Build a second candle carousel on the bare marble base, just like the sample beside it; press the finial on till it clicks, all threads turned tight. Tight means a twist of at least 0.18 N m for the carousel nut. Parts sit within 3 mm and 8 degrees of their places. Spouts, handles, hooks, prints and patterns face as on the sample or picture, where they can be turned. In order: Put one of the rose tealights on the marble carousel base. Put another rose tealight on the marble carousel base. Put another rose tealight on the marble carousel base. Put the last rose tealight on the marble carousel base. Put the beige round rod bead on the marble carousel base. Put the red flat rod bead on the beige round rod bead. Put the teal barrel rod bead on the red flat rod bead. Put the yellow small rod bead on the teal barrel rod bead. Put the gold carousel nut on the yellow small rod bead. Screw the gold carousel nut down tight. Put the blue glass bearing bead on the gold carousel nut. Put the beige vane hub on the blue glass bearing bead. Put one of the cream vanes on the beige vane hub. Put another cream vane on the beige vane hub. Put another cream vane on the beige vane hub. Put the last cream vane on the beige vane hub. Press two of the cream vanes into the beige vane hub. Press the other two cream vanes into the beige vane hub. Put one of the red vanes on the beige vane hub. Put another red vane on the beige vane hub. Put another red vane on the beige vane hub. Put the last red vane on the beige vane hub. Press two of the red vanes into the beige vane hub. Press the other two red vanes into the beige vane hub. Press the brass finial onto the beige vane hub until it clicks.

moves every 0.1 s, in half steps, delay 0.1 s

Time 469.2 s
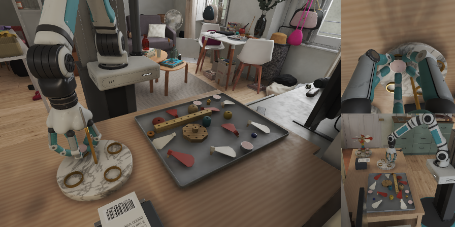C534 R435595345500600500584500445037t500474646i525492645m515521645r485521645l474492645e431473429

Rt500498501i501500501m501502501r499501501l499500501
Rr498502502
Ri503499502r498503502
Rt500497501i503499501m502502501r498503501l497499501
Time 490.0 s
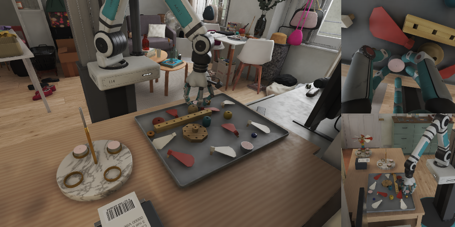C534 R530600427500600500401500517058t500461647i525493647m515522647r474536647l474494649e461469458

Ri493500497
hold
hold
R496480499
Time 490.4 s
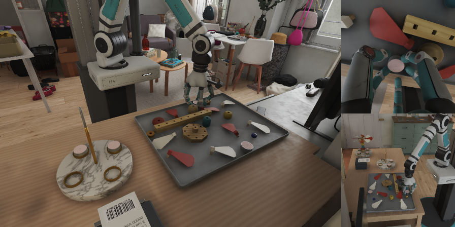C534 R530600427500600500401500517058t500461647i523492646m515522647r474536647l474494649e461469458

R496460499
R498450502
R498456502i502501502
R498474500i503501502
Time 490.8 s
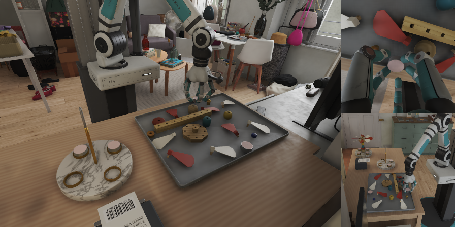C534 R530593427500600500401500517058t500461647i522492646m515522647r474536647l473496650e457467460

R498490500
Rl504501500
Ri496500499l504502500
Ri493499497m501501500r506491500l505503500
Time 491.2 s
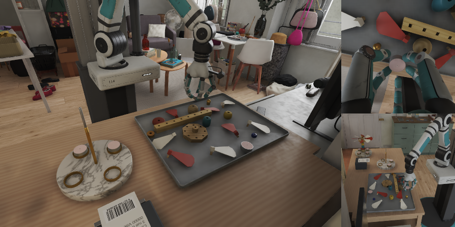C534 R530590427500600500401500517058t500461647i526493648m515522647r474536647l475496649e456466461

Ri492499496r506492501l505503499
Ri492499496r506492501
Ri492500495r506492499
Ri492501496
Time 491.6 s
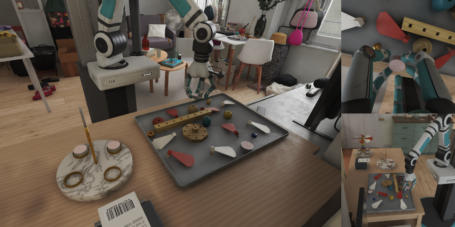C534 R530590427500600500401500517052t500461647i523491647m516522647r479529648l474500651e456466461

Ri493503497
Ri495505498
hold
hold
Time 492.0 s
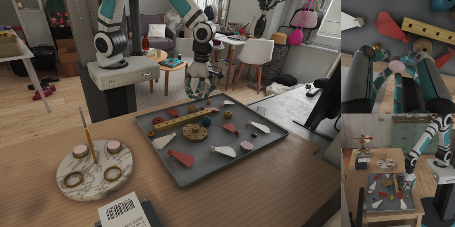C534 R530590427500600500401500517048t500461647i522492646m516523647r483523646l474500651e456466461

hold
R498486500t500504500i502498501m497496499r502498500l513496496
R494474497500502500500t500507500m497495499r503496500
R486462486500504500500t500510500l512497496
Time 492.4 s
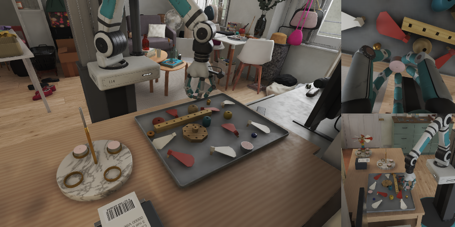C534 R530589427500600500401500517046t500462647i524494646m516522647r484523646l475499651e455466461

R475454467500506498500t500511500r503496500
R461456445500508500500t500508500m499500500r500499500l508500497
R450464425500508500500t500501498i491502496m496495497r502497498l513502494
R448474414500510500500t500504496i485503494m493490495r505493496l518503491
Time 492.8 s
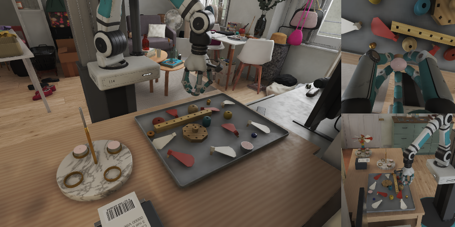C534 R523580417500600500402500522035t500472648i529493648m514520647r486519646l480496649e447464461

R446482412500510500500t500506495i483503492m492488493r506491494l521503489
R444488411498508502500i484503493r505494496l520503490
R444492409498508502500m493490494r504495497
R446494410500510500500t500506498i485504494r503496498
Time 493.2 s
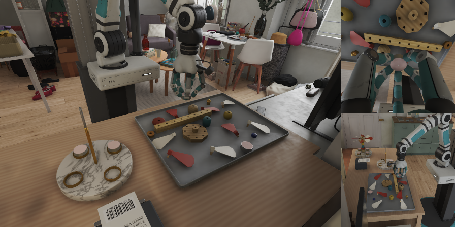C534 R513576400500600500404500528031t500471645i528492647m513518646r489515644l480496649e446464458

R446496410500510500500
R444498409498510502500
R444500409498508502500
R444502411498508500500
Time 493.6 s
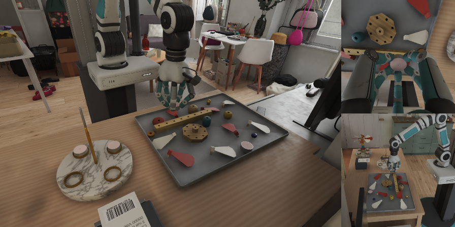C534 R500576377500600501407500536031t500471646i528493647m513518646r489515644l480496649e446466448

R444504413498510500500
R442504413500510500500
R442506413500510500500
R440510413498510502500
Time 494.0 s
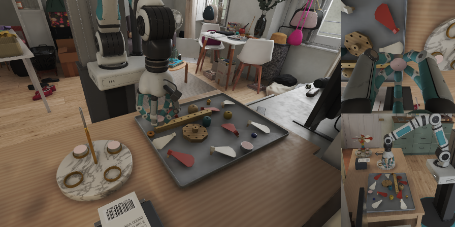C534 R489577360500600501409500542031t500471646i528493647m513518646r489515644l480496649e446469440

R439512417498508502500
R439516419498508500500i485503494m494489495l520503490
R436522422498510500500
R435530430498510500500
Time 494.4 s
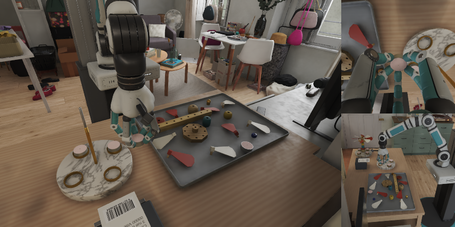C534 R476580341500600501412500548031t500471646i528492647m513518646r489515644l480496649e445475428

R439538441500508500500
R455542464500506500500
R474538484498506502500
R489522496
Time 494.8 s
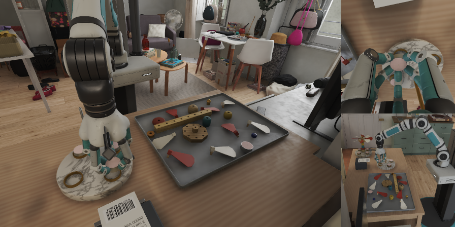C534 R464588328501600501416500554031t500471646i528492647m513518646r489515644l480496649e442482417

hold
Rm494489494r504497498l520502490
hold
hold
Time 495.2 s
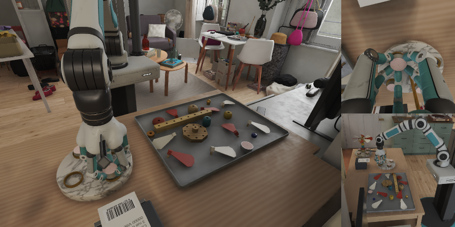C534 R462591327500600500416500555031t500471646i528492647m513518646r489515644l481496649e442483416

hold
hold
R502498502
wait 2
Rm494489493r502497498
hold
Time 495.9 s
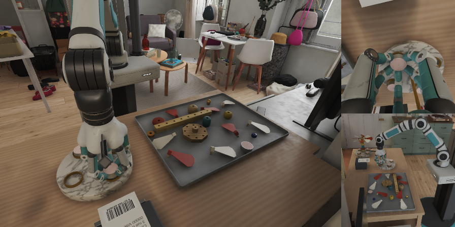C534 R463591327500600500416500555031t500471646i528492647m513518646r490515644l481496649e442483416

R499502504
R498508510
R498512510
R499512506m494489494l521501489
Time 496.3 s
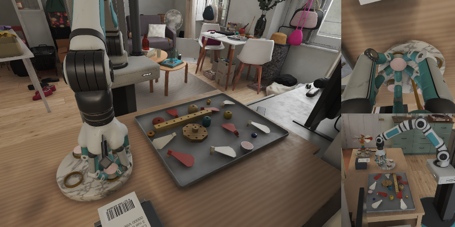C534 R463593328500600500416500555031t500471646i528492647m513517646r489515644l481496649e442483416

R500510502
hold
hold
hold
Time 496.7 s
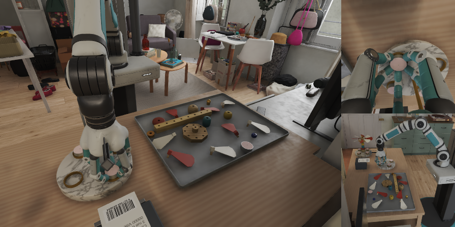C534 R463595328500600500416500555030t500471646i528492647m513517646r489515644l481495649e442483416

Rt500503498i492502497m497494497r501499499l511501495
Rt500501500i499500500m500499500r500499500l501500500
Rt500499500i501500500m500501500r500501500l499500500
Rm500501500r499501500
Rt500499500r499501500l500499500
Rt500499500i501500500m501501500r499501500l499499500
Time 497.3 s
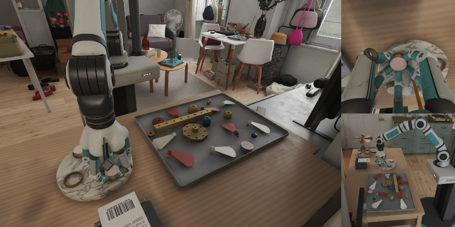C534 R463595328500600500416500555034t500469646i530491648m514519646r489516644l479495649e442483416

Rt500495500i504498499m503504499r497504500l496498499
Rt500493500i506497499m506508500r493510501l492496497
Rt500495500i503498499r493510502l492496497
Rt500499500i500499500m504505501l492496499
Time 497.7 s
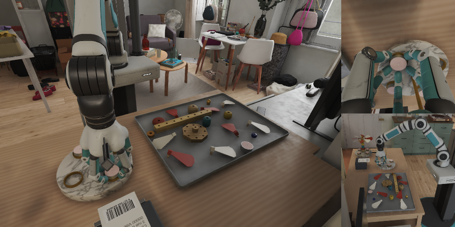C534 R463595328500600500416500555043t500464646i533490647m517522646r486520644l476494648e442483416

R500484502500496500500r497504501l493497500
R502460502500490498500t500502500r498502501l496498500
R515446507500480498500t500502500m500501500
R536446512500464500500
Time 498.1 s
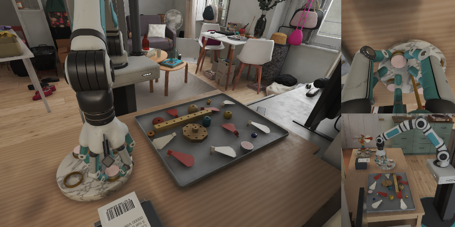C534 R463589329500600500413500550054t500464646i533489647m520527647r480527646l467489647e442481418

R564456519500450500500
R585466525500440500500r500501500
R599476529500434500500
R604484530500432500500
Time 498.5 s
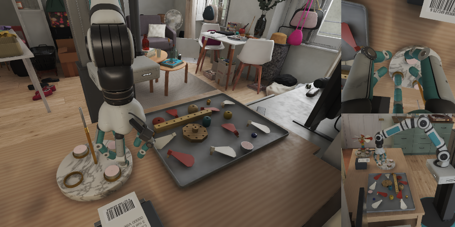C534 R476581332500600500402500518054t500465646i533489647m520528647r480528646l467489647e446480421

R606488530500432500500
R604492530500432498500
R604494530500432498500
R604496530500432500500
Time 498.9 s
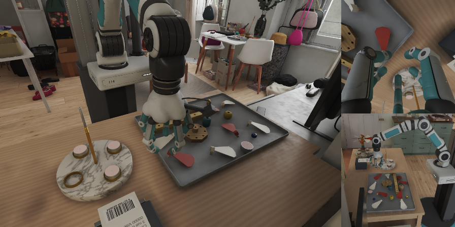C534 R503579339500600500408500460054t500465646i533489647m520528647r480528646l467489647e457482423

R604498530500432500500
R604502530500432498500
R603504529500432498500
R603506529500432498500
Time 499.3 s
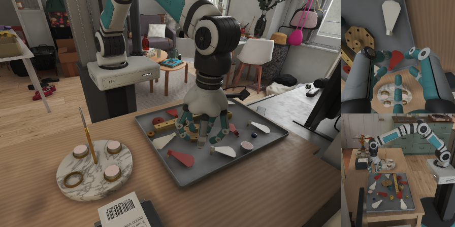C534 R524579345500600500436500423054t500465646i533489647m520528647r480528646l467489647e466486423

R603510529500432498500
R603514529500432498500
R599522529500432500500
R595534528500434500500
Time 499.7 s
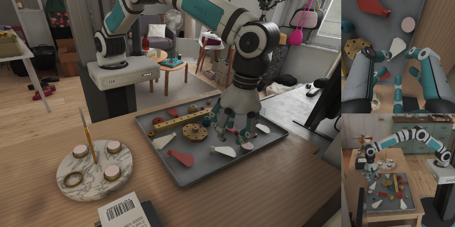C534 R548581352500600500483500401054t500465646i533489647m520528647r480528646l467489647e478496423

R575542523500442498500
R546544514500454498500
R521532508500470498500
R506514503
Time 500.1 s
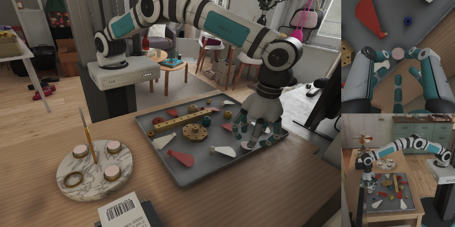C534 R564590356499600500527500404054t500465646i533489647m520528647r480528646l467489647e488509422

hold
hold
hold
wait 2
R496496499
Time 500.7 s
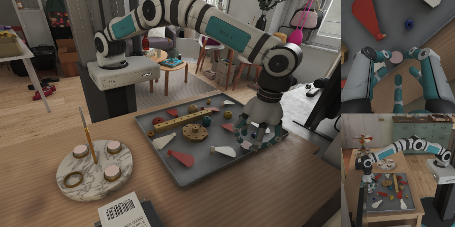C534 R565592357500600500532500405054t500465646i533489647m520528647r480528646l467489647e489510422

hold
hold
R496498501
hold
Rt500494500r495506500
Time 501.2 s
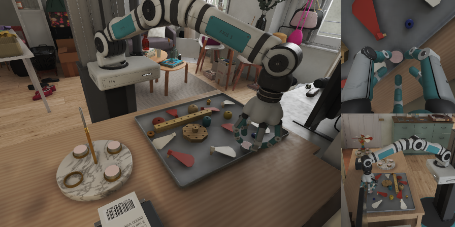C534 R565592357500600500532500405054t500465646i533489647m520528647r480528646l467489647e489510422

hold
Rr496505500
hold
hold
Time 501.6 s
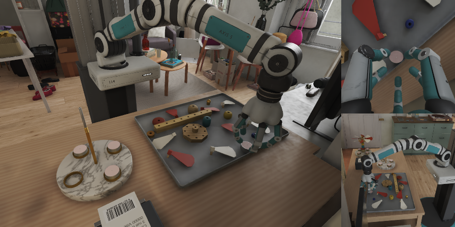C534 R565592357500600500532500405063t500459646i533489647m520528647r475534647l467489647e489510421

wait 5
R497510504
R497522504
R498524502
R498520502
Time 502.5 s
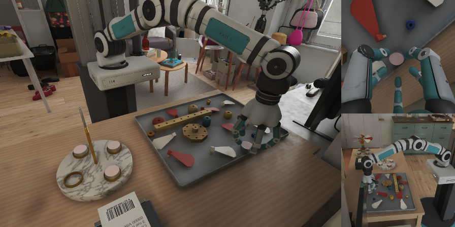C534 R565595357500600500532501405063t500459646i533489647m520528647r475534647l467489647e489511421

R498520502
R498518502
R498510502
R496502501
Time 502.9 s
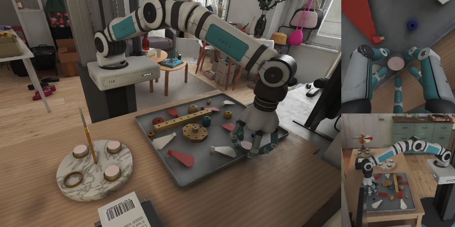C534 R565600357500600500532500405063t500459646i533489647m520528647r475534647l467489647e490512421

hold
hold
R498498500i491503500l509503500
hold
